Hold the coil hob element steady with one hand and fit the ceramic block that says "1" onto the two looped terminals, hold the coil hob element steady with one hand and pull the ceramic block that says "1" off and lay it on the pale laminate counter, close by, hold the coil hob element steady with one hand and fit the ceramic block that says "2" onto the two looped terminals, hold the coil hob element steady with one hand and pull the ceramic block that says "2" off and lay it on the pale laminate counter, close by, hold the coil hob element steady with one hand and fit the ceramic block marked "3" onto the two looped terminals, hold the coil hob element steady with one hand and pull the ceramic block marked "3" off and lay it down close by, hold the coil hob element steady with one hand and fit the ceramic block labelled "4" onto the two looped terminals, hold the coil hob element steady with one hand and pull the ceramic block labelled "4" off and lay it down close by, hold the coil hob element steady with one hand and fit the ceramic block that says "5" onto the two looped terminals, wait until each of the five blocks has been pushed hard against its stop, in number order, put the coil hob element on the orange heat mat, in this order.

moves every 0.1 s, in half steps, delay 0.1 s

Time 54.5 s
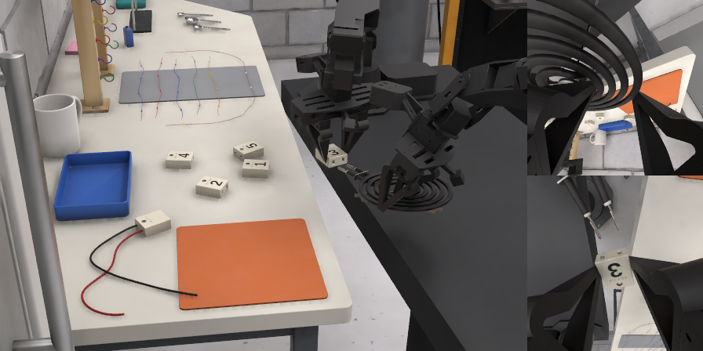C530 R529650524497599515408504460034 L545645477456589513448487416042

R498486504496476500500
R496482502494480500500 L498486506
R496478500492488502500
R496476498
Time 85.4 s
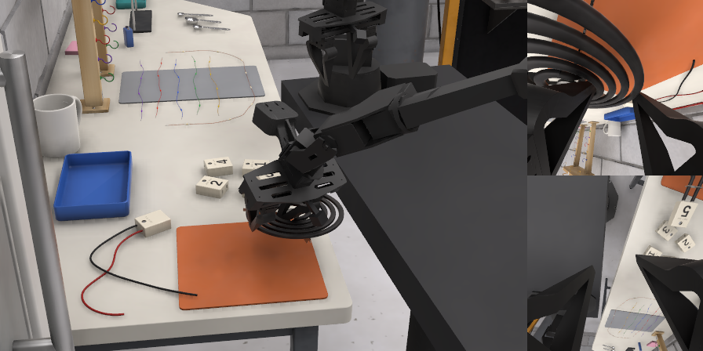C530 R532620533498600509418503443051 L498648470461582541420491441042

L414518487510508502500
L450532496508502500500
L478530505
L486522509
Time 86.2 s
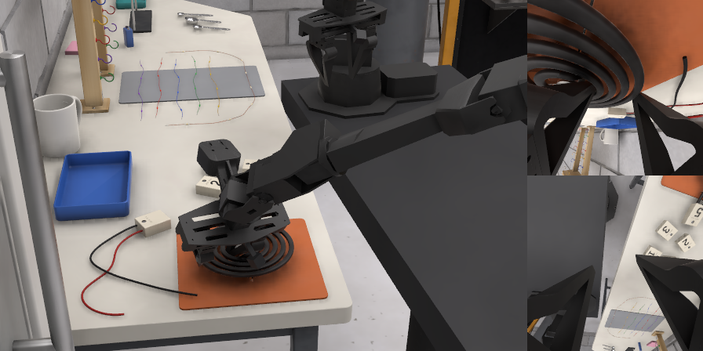C530 R532620533498600509418503443051 L482659466465581547415493448042

hold
L494496500
hold
hold
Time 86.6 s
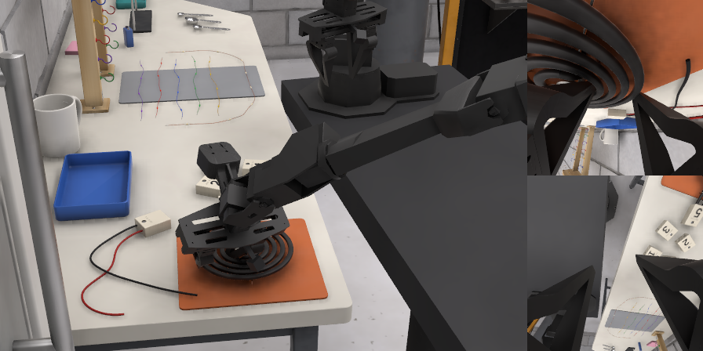C530 R532620533498600509418503443051 L482660466465581547415493448042

L494496500502496502510
hold
hold
hold
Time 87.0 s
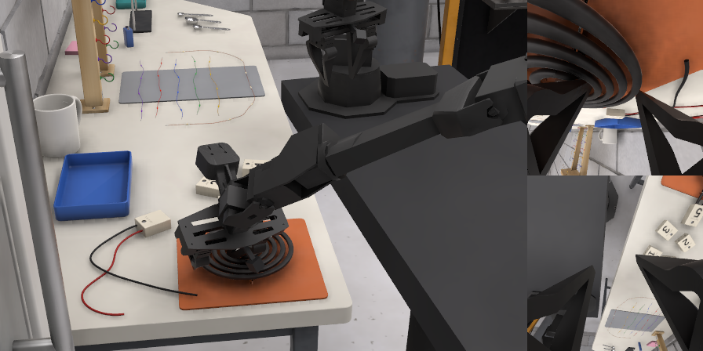C530 R532620533498600509418503443051 L481660466464581547416493446052

L502476496502500502500
L510442488502502504500
L519408481502502506500
L525376473
L521356471
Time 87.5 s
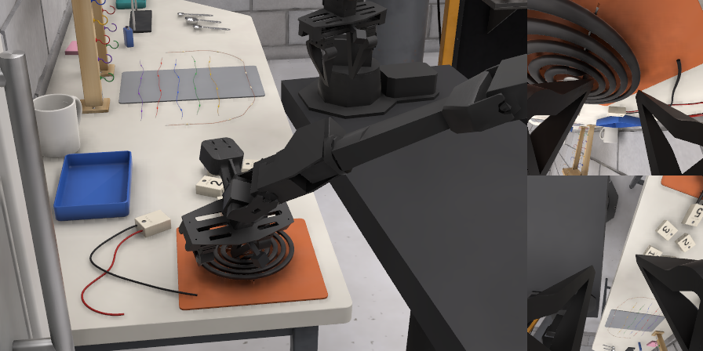C530 R532620533498600509418503443051 L484655464465581547415494447052

L513348474504500510500
L507362478
L499384486
L496412492
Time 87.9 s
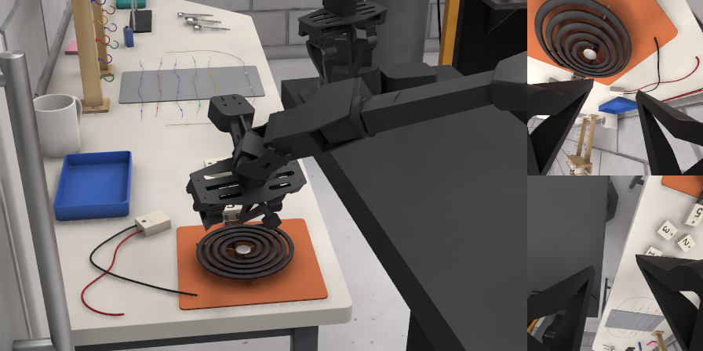C530 R532620533498600509418503443051 L487638460464581547415494447052

hold
hold
hold
hold
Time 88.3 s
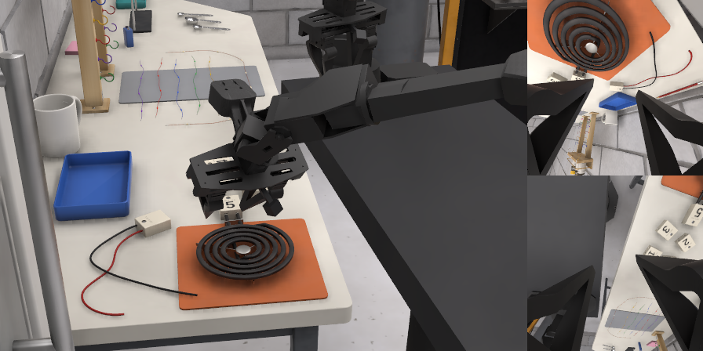C530 R532620533498600509418503443051 L487634459465581547415493447052

hold
hold
hold
hold
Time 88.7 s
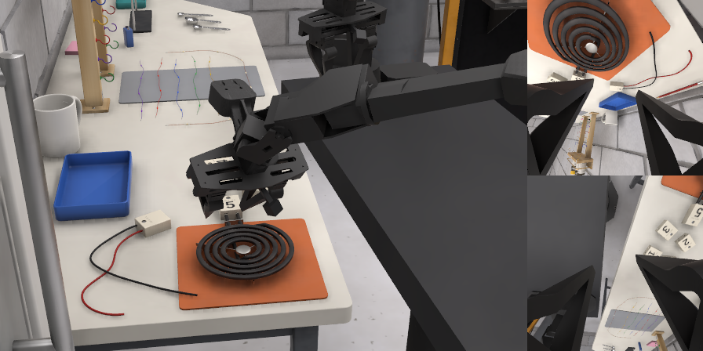C530 R532620533498600509418503443051 L487634459465581547415493447052

hold
hold
hold
hold
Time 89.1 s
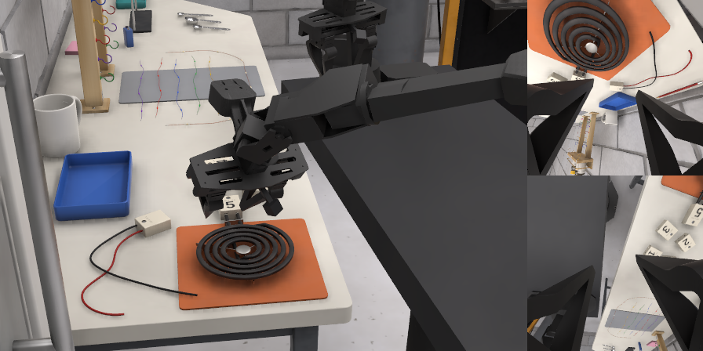C530 R532620533498600509418503443051 L487634459464581547415493447052

hold
hold
hold
hold
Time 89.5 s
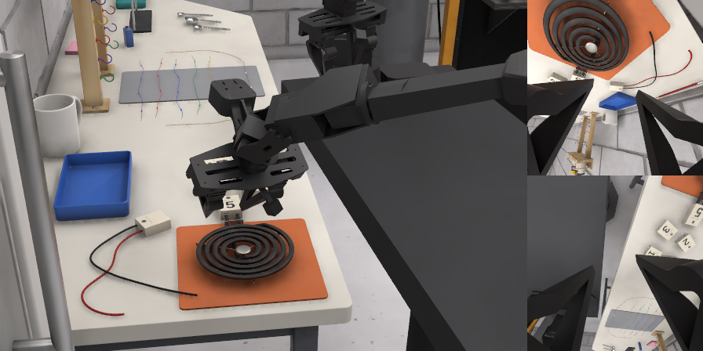C530 R532620533498600509418503443051 L487634459464581547415493447052

hold
hold
hold
hold
hold
hold
hold
L494458500
hold
hold
hold
hold
hold
hold
hold
hold
hold
hold
hold
hold
hold
hold
hold
hold
hold
hold
hold
hold
hold
hold
L494460500
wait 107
done
